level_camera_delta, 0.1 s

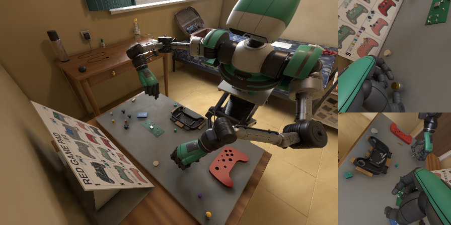R -88 448 634, 0 100 0, 60 0 -80, 16, tips 15 25 125, 15 68 125, 6 44 75, -9 40 66, -22 39 59. L 54 536 308, 0 100 0, 100 0 4, 15, tips 17 -25 107, 17 -68 107, 6 -44 74, -10 -40 66, -21 -39 60. Base. Camera 564, -1 67 74, 100 2 0

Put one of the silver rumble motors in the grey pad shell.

Rt500500500i500500500m501500500r500500501l500500500 L500502500500500500499t500499500i500501501m500500501r500500500l500500500 B500500500
